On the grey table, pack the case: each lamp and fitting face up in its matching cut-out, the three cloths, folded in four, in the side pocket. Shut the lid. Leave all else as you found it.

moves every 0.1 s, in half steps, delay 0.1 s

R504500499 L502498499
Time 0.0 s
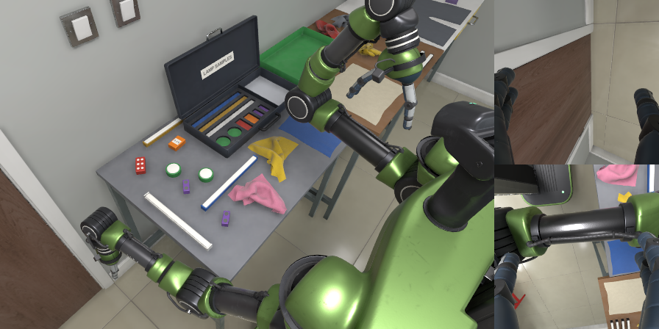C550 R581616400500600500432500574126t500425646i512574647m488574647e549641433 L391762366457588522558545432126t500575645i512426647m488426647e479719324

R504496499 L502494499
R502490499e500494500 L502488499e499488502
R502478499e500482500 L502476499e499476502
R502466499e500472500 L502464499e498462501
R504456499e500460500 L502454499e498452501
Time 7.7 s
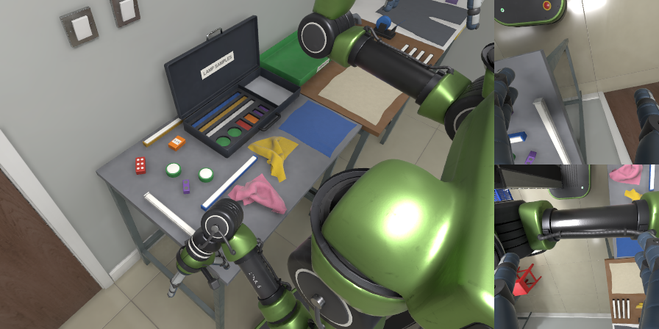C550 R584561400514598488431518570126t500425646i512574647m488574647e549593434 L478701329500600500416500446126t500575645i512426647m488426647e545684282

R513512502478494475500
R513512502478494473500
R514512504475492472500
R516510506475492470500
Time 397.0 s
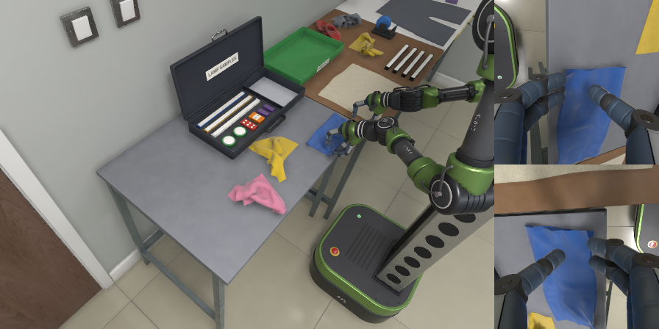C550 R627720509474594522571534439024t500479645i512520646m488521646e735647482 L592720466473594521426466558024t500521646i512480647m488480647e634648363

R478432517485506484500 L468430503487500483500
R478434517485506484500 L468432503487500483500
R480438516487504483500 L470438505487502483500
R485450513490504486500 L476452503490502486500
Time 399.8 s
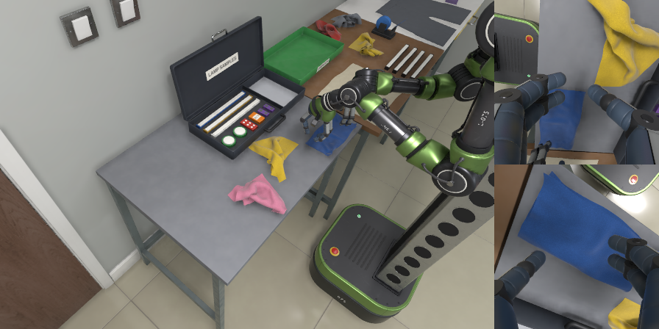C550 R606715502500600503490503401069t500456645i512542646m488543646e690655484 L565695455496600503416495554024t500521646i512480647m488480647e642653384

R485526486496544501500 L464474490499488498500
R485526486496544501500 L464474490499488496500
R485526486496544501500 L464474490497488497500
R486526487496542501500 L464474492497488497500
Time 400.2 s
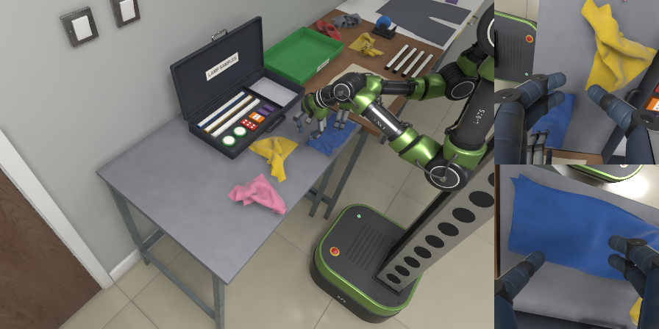C550 R603720500500600501465501406069t500456645i512542646m488543646e682654484 L558691453498600502412497548024t500521646i512480647m488480647e638654389

R486524487496540501500 L466476491498488499500
R486522489496538501500 L469476493499488498500
R491518490498530501500 L477482492499492498500
R493512492498522501500 L484486494499494498500
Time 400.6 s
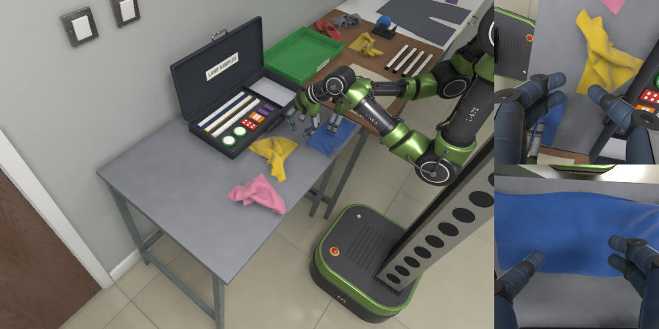C550 R600724498499600499443499418069t500456645i512542646m488543646e675653484 L552687452499600501409499541024t500521646i512480647m488480647e634655394

L493492496
hold
hold
hold
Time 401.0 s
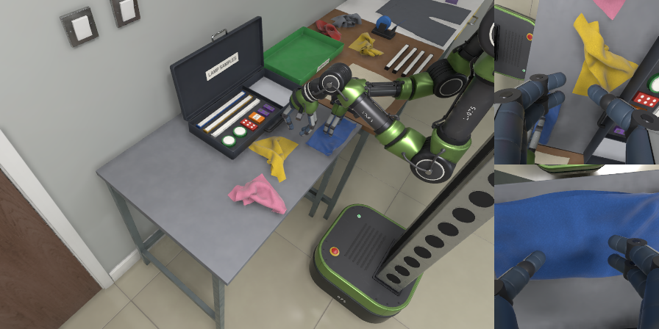C550 R599725497499600499438498422069t500456645i512542646m488543646e674652484 L550685451500600501408500540024t500521646i512480647m488480647e633655395

hold
hold
L502498501
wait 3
R502502501
R504508501
R506514500
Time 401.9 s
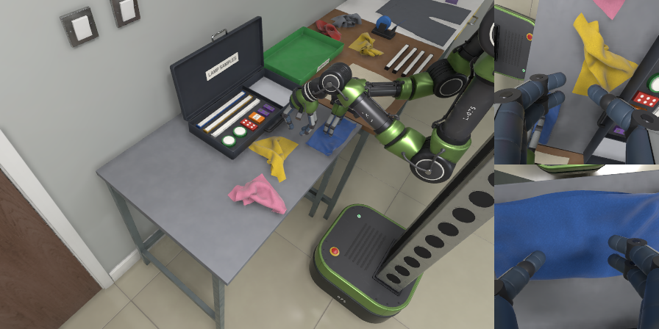C550 R600726497499600499438498422069t500456645i512542646m488543646e674652484 L550685452500600501408500540024t500521646i512480647m488480647e632655395

R506520500
R506522500
R506522500500502500500
R504520501
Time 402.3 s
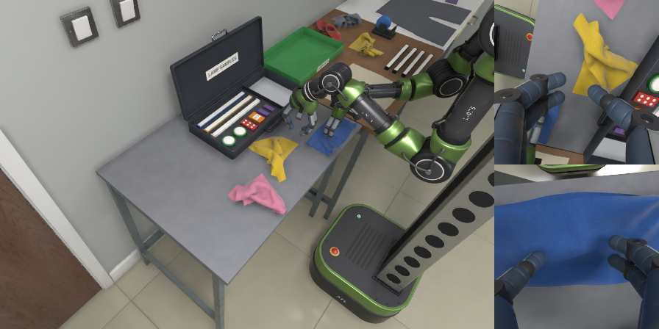C550 R600730497499600499438498422069t500456645i512542646m488543646e674652484 L550685452500600501408500540024t500521646i512480647m488480647e632655395

R502516499
R502510499
R502506499
hold
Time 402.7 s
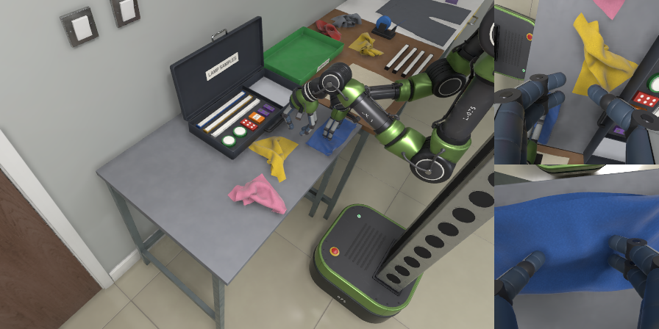C550 R600732497499600499437499422069t500456645i512542646m488543646e673652484 L550685452500600501408500540024t500521646i512480647m488480647e632655395

hold
R504504499500500500500
hold
hold
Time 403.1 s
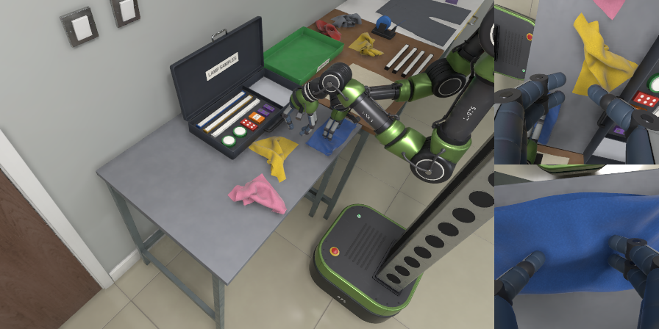C550 R600732497500600500437499422070t500456645i512542646m488543646e673652484 L550685452500600501408500540024t500521646i512480647m488480647e632655395

Rt500505500i500496500m500496500
Ri500495500m500495500
Rt500505500m500495500
Rt500505500i500495500m500495500
R502504499498500501500t500505500i500495500m500495500
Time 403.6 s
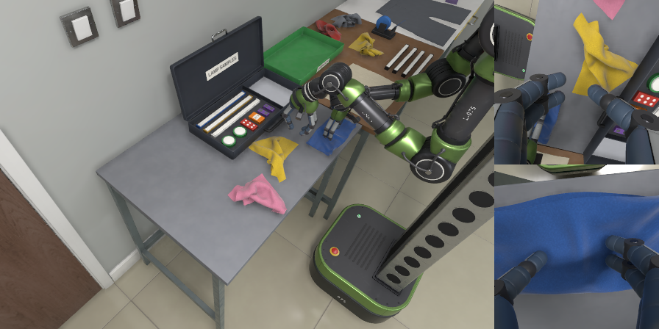C550 R600732497499600500437499422063t500459645i512539646m488539646e673652484 L550685452500600501408500540024t500521646i512480647m488480647e632655395

Rt500505500i500495500m500495500
Rt500505500i500495500m500495500
Rt500505500i500495500m500495500
R504504499499500502500i500495500m500495500
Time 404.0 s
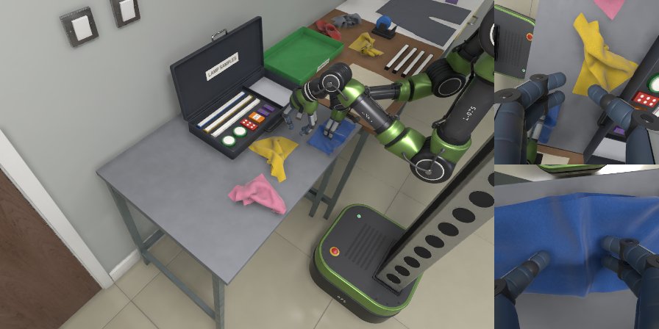C550 R600732497499600499437499422053t500463645i512533646m488534646e673652484 L550685452500600501408500540024t500521646i512480647m488480647e632655395

Rt500504500i500495500m500495500
Rt500504500i500495500m500495500
R504504499496500501500i500495500m500496500
Rt500504501i500495500m500496500
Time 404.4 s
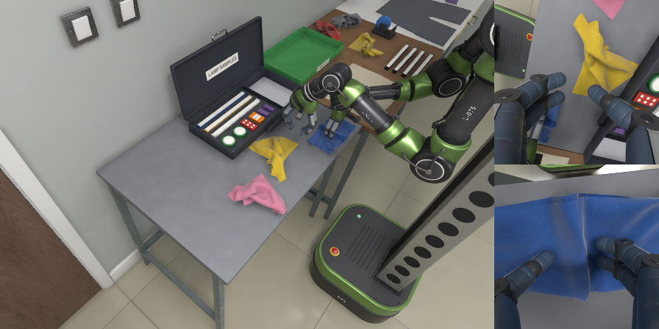C550 R600732497499600499437499422044t500467645i512528646m488528646e673652484 L550685452500600501408500540024t500521646i512480647m488480647e632655395

Rt500504501i500496500m500496500
Ri500496500m500496500
R502504499497500503500t500504500i500496500m500496500
Rt500505500i500496500m500496500
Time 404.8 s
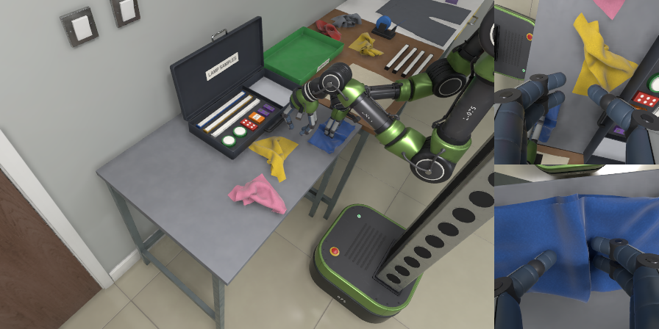C550 R600732497499600498437498422037t500470645i512523646m488524646e673652484 L550685452500600501408500540024t500521646i512480647m488480647e632655395

Ri500496500m500496500
R504506499497498503500t500504500i500496500m500496500
R504506499495498504500t500504500i500496500m500496500
Ri500496500m500496500
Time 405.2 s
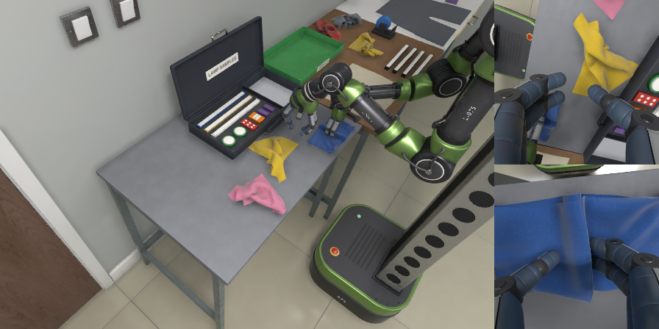C550 R600732497498600497437497422029t500474645i512519646m488520646e674652484 L550685452500600501408500540024t500521646i512480647m488480647e632655395

R502506499497500503500t500503500i500496500m500496500
Rt500503501i500496500m500496500
Rt500503501i500496500m500496500
Ri500496500m500496500
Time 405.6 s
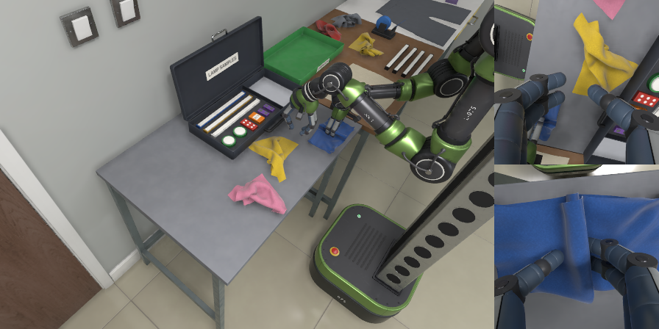C550 R600732497497600496438495422019t500478645i512514646m488515646e675652484 L550685452500600501408500540024t500521646i512480647m488480647e632655395

Rt500503501i500495500m500496500
R504506499t500503501m500496500
Rt500503501i500495500m500496500
Rt500503501i500495500m500496500
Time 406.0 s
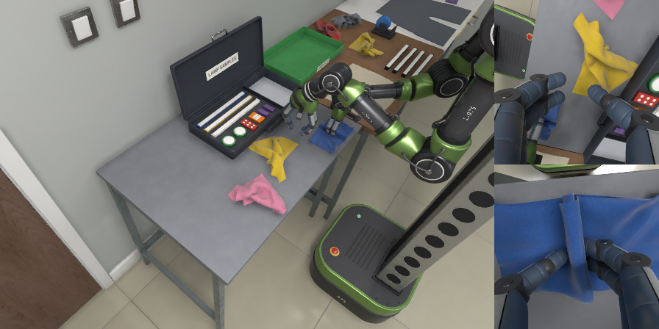C550 R600732497496600496438495422010t500483645i512509646m488511646e675652484 L550685452500600501408500540024t500521646i512480647m488480647e632655395

Rt500503501i500495500m500495500
Rt500503501i500495500m500495500
Rt500504501i500495500m500495500
Rt500504501i500495500m500495500
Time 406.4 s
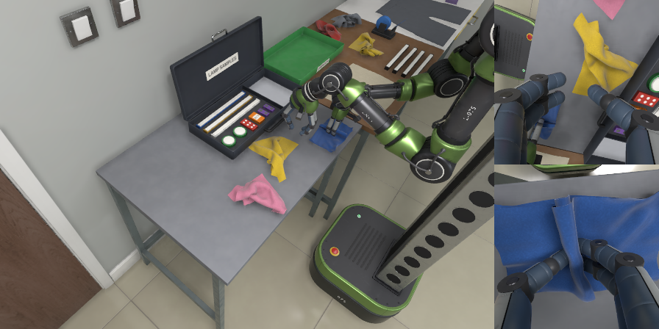C550 R600732497496600496438495422001t500487645i512505647m488506647e675652484 L550685452500600501408500540024t500521646i512480647m488480647e632655395

Rt500499500i500498499m500497500
Rt500505498i500494497m500495498
Rt500510496i500490496m500492496
Rt500513495i500489495m500490495
hold
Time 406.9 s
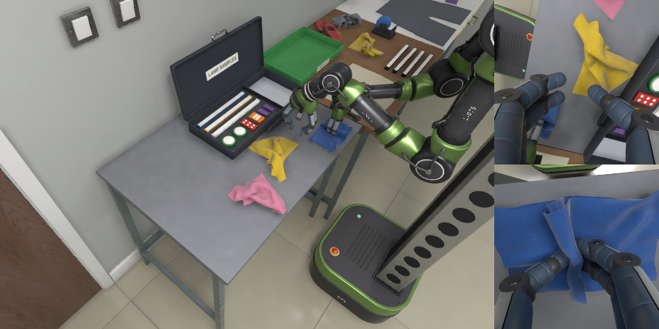C550 R600732497496600496438494422000t500488645i512504647m488504647e675653484 L550685452500600501408500540024t500521646i512480647m488480647e632655395

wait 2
Rt500511496
R504502499
R504496499
R504486499500498500500
R502472499500496500500
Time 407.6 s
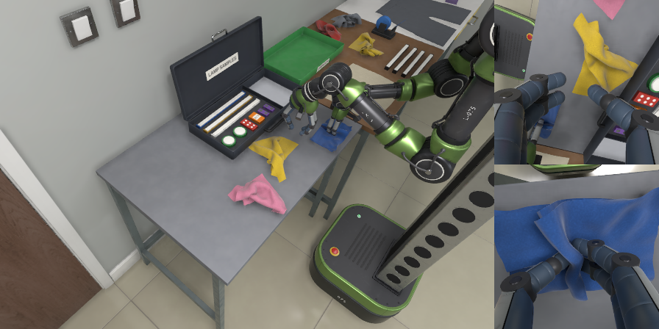C550 R600731497496600496438494422000t500489645i512503647m488504647e675653484 L550685452500600501408500540024t500521646i512480647m488480647e632655395

R502460501500494500500
R502452501500492500500
R502448501502490499500
R501446504502482499500
